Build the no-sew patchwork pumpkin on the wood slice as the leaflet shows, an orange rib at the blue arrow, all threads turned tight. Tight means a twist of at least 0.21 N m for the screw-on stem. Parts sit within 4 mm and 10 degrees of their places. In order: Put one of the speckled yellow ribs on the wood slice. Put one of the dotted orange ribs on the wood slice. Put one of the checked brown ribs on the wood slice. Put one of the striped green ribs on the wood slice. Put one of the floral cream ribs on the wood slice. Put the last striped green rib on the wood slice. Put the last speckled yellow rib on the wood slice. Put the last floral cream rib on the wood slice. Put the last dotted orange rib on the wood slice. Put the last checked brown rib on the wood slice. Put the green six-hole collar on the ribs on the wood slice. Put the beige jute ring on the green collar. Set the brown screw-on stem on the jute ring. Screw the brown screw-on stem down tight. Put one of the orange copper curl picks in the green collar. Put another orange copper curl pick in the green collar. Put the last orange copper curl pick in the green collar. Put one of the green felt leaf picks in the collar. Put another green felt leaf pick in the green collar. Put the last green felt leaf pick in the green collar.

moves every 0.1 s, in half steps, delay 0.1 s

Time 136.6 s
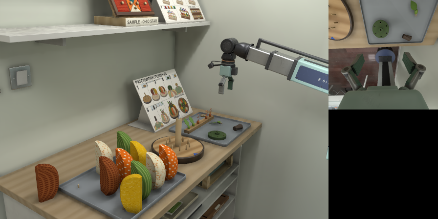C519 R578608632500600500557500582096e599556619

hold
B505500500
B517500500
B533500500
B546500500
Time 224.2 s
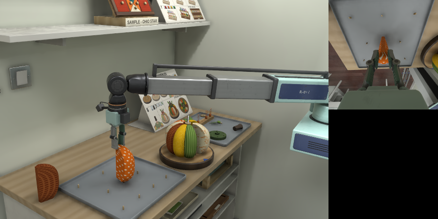C519 R460628520500600500558500582023e484572525

R593456531500504500500
R621470542501508498500
R638476547501510498500
R648478550501510498500
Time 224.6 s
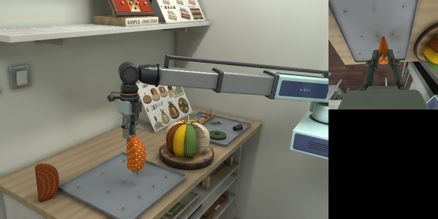C519 R472620524500600500559500580023e497566529

R654478552500512500500
R654480552500512500500
R654478552500512500500
R654478552501512498500
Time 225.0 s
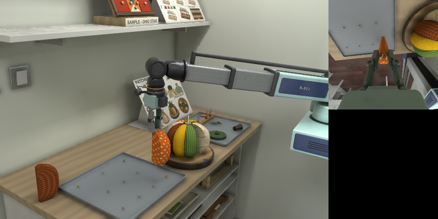C519 R496616532500600500564500577023e521563536

R654478552501512498500
R654478552501512498500
R651478553500512500500
R641484560500512500500
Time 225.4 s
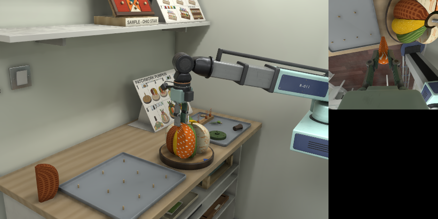C519 R521612540500600500569500572023e545560544

R621494571500510500500
R578510587501508498500
R533524598
R489534597
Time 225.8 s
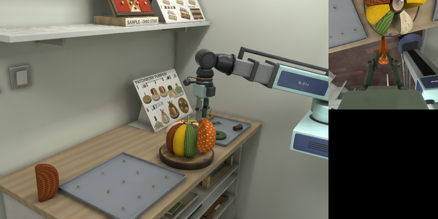C519 R541611551499600500573501568023e565560554

R462536589
R455532570
R459526552
R474516532
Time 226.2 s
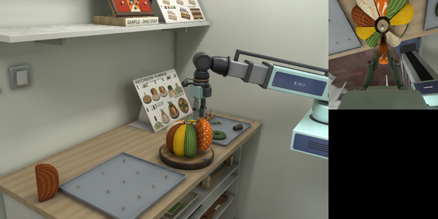C519 R537616565500600500574500567023e562564566

hold
hold
hold
hold
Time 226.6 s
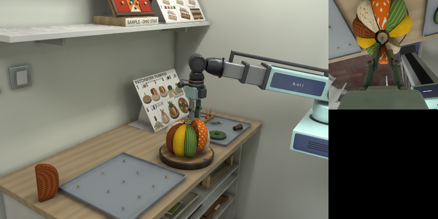C519 R534618569500600500574500567023e559566569

R497502501
R495504503
R494508505
R494510505
R497512503
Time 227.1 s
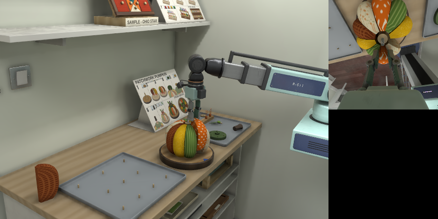C519 R534619569500600500574500567023e558566569

R497514501
R497514501
R500514500
R500514500
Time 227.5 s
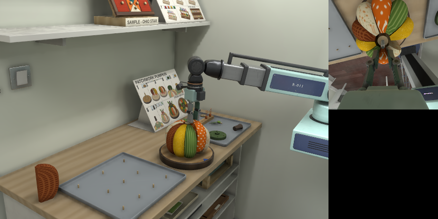C519 R533621570500600500574500567023e558568569

R500514500
R500514500
R500514500
R500512500499500502510
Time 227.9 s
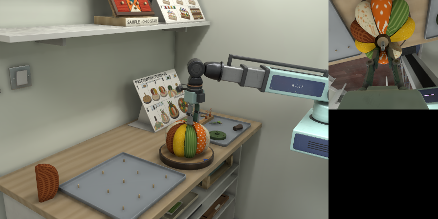C519 R533623570500600500574500567023e558570569

R500508500499500502508
hold
hold
hold
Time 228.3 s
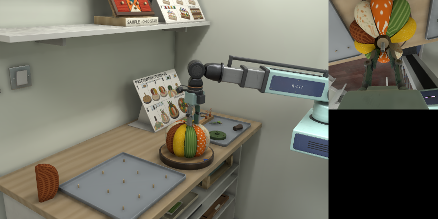C519 R533625570499600500574500567031e558571569

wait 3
R500480500
R498458499
R486434491498496499500
R467424484497492501540
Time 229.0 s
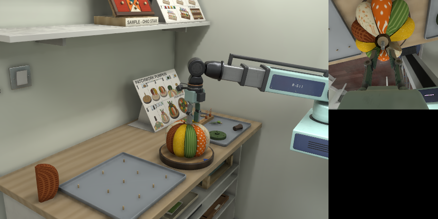C519 R533621570499600500574500567031e558569569

R437440466495482503540
R407466450492470506540
R381496438486454510540
R364512431483444516529
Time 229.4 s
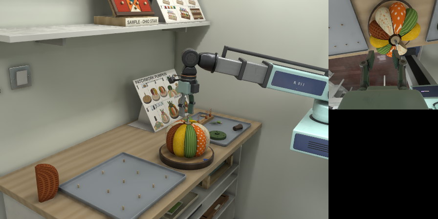C519 R523612564498600497566504575059e551561567

R357520427483436520500
R354522424483432522500
R355522422484432524500
R354524424485432527500
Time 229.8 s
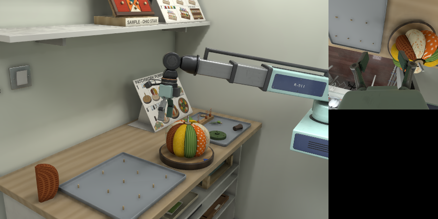C519 R500615553491599486535517592076e532563562

R354524424487432529500
R354524424488432532500
R354524424489434534500
R354524424489436536500
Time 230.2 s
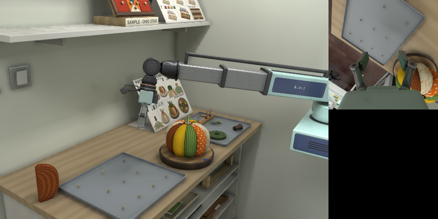C519 R477619541484595474496526597076e513567558

R354522424491436537500
R354524424492436539500
R354524424493438542500
R356522424495440544500
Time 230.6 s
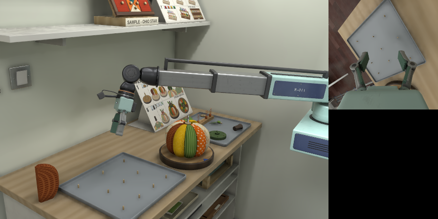C519 R453623528477590462457525587076e494573553

R356524424497440545500
R356522424498442547500
R356522424499450544500
R361524428498458539500
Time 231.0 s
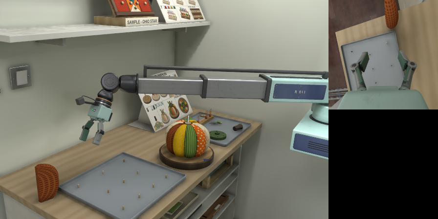C519 R430626516470582452427512567076e475579547

R376526433499470529500
R397530441499480518500
R429532451499490510500
R455534463
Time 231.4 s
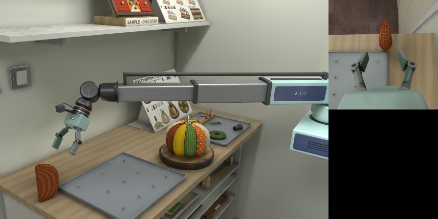C519 R411631506467577446416501554076e457586540

R478526476
hold
hold
hold
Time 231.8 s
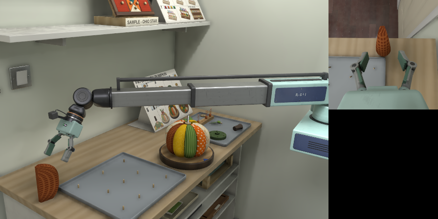C519 R407635502466577446415500553076e451590536

hold
R491518487
R484534476500498500500
R479546466
R479546466
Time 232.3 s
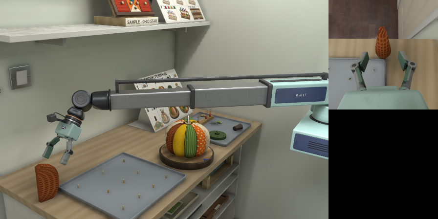C519 R406638500466577446415500553076e450592535

R486534477
R491518487
hold
R500500500500500500460
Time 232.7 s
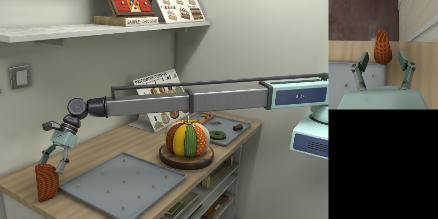C519 R403643496466577445415500552076e447598531

R500500500500500500460
R500500500500500500460
R500500500500500500460
R500502500500500500490
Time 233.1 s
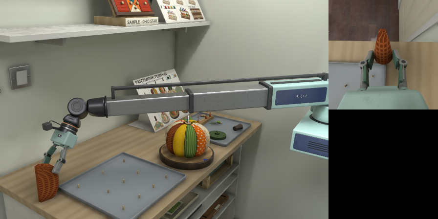C519 R403642496467577445415500552048e447598531

R500502500500500500490
R500502500500500500490
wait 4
R498478499
R502454501
R517428507500506500500
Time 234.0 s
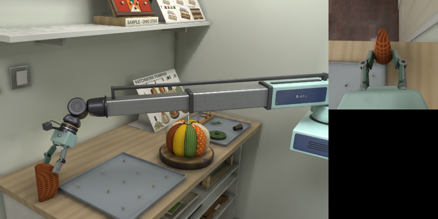C519 R403642496467577445415500552048e447598531

R539420516501512498500
R576438532503522499500
R609460546503530499500
R637482557503538499500
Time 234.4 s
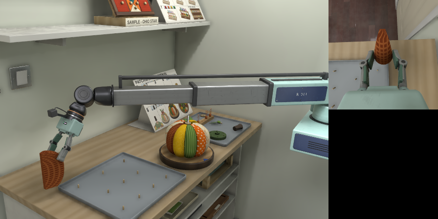C519 R410630499463577449419500558048e454587532

R650494563500542500500
R654498564499544502500
R648502562499542502500
R628520554499534502500
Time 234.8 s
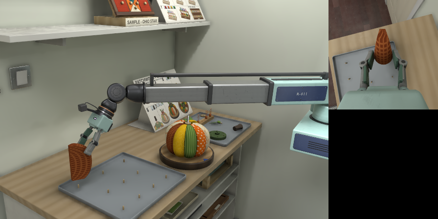C519 R434629509452577458434500575048e482585536

R600538541497524501500
R563552528
R533552514
R513538506
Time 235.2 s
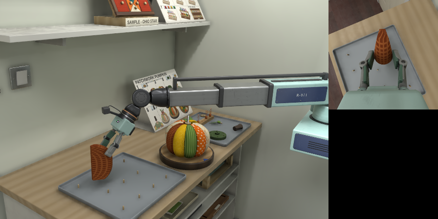C519 R449635515446576464444500583048e504590539

hold
hold
hold
hold
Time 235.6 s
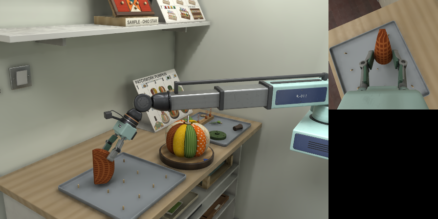C519 R450638516446576464445500583048e506594540

R500502500
R500506500
R500510500
R502512501
R502514501
R502514501
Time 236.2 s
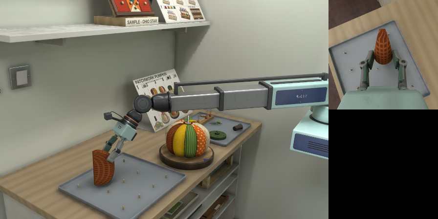C519 R450640516446576464445500583048e506595540

R500512500500500500512
hold
hold
hold
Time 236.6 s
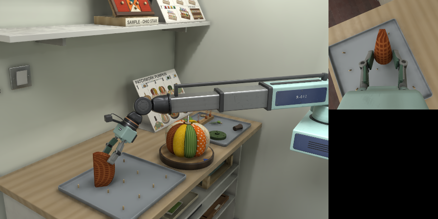C519 R450641516446576464445500583055e506596540

hold
hold
R500484500504500495500
R498470499510500486500
R495456494520500470500
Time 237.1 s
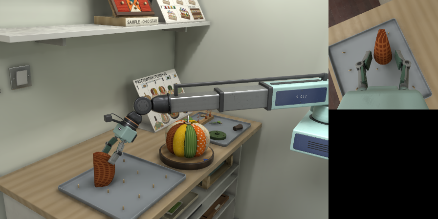C519 R450641516447577465445500583060e505596540

R488450492531500455500
R476452484539500441500
R467456479545500434500
R461464476545502436500
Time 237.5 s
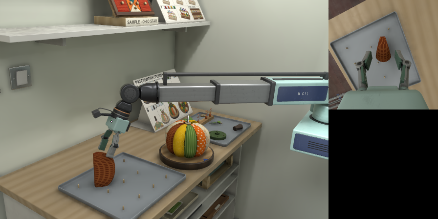C519 R448634514468592478444500583060e494584533

R461472476540502443500
R464478474528500458500
R467484477519500472500
R478490485
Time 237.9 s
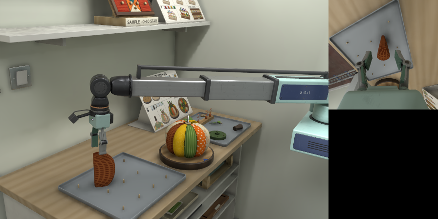C519 R442629510496600498445500583060e471574519

hold
hold
R499500497
hold
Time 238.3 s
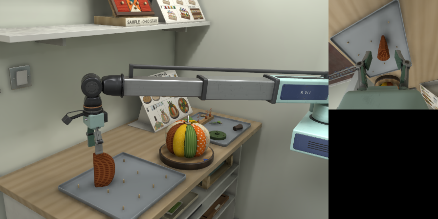C519 R440628509500600501445500583060e464573514

hold
R502510501
R504520501497502501500
R504526501
R501526503
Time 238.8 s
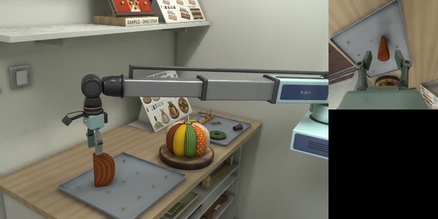C519 R440629509500600501445500583060e464574514

R502518501
hold
hold
R500500500500500500460
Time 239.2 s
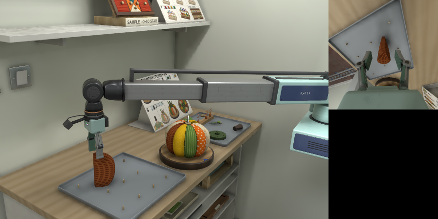C519 R441633509500600500445500584060e465577515

R500500500500500500460
R500500500500500500460
R500500500500500500460
R500500500500500500476
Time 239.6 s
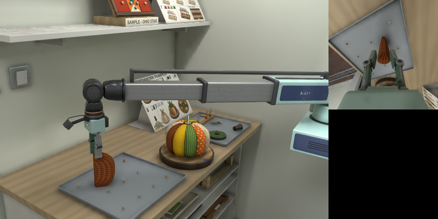C519 R441633509500600500446500584024e465577515

hold
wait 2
R500478500
R502454501
R511420505
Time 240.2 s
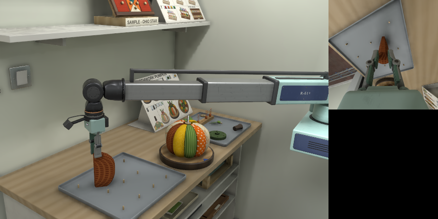C519 R441632509500600500446500584024e465577515

R527400513
R561400525
R595410540500502500500
R623430550
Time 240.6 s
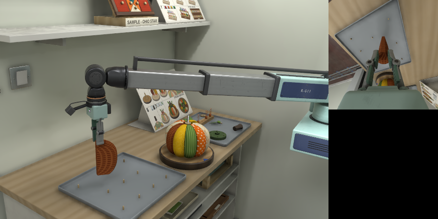C519 R444618511500600500446500584024e469564517

R639442558501504498500
R647452560501506498500
R649454561
R650456563501506498500
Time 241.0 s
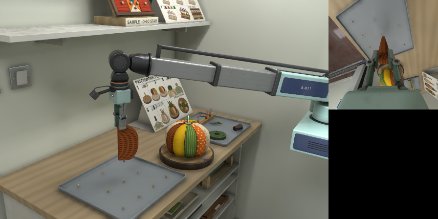C519 R465608519500600500447500585024e489555525

R650456565500506500500
R648456569500506500500
R645456574500506500500
R637456584501506498500
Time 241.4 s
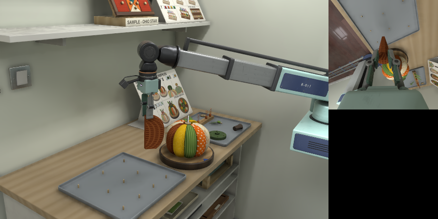C519 R489601529499600500450500587024e513549534

R631456593501506498500
R623456603501506498500
R619456610
R613456614501504498500
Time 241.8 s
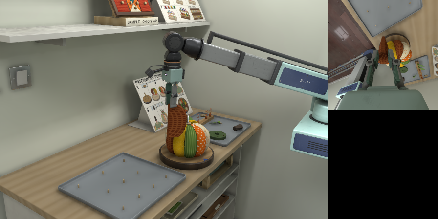C519 R510594543499600499453500588024e534544547

R610456618501506498500
R610456620
R608460619502506501500
R599476612502506501500
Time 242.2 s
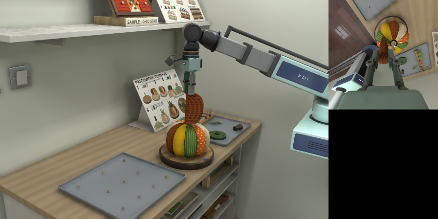C519 R528586562500600499455501589024e552538563

R586498602
R557538578501504498500
R528576553
R497612524
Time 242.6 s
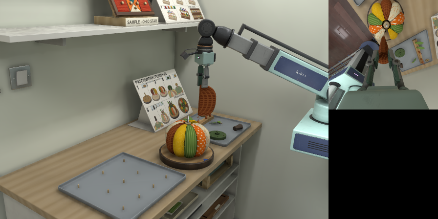C519 R543585578499600499458500591024e566538577

R474632502502502501500
R464632489
R463620484
R471596487
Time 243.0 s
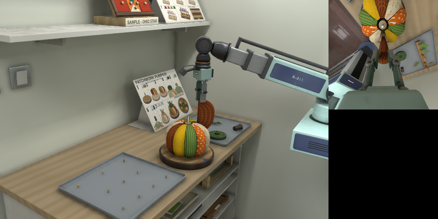C519 R541604581500600500459500591024e564554579

R478572489
R487544494
hold
hold
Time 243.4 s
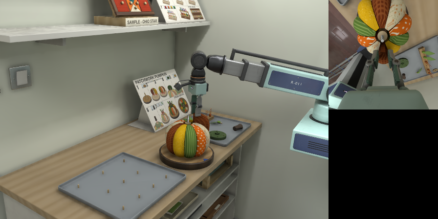C519 R536617579500600500459500591024e561565577

hold
hold
R499500497
R495504496
R494508494
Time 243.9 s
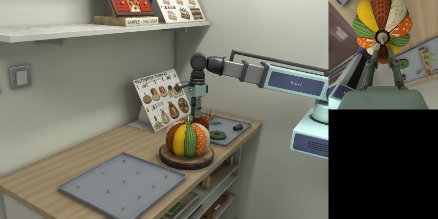C519 R536618579500600500459500591024e561566577

R495510496
R497512497
R499512497
R498514499
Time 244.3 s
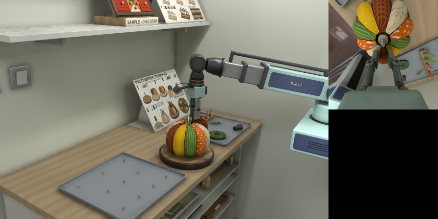C519 R535620578500600500459500591024e560567576

R500514500
R500514500
R500514500
R500514500
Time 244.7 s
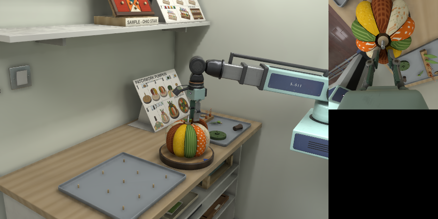C519 R535622578500600500459500591024e560569576

R500514500
R500512500501500498510
R500508500501500498508
hold
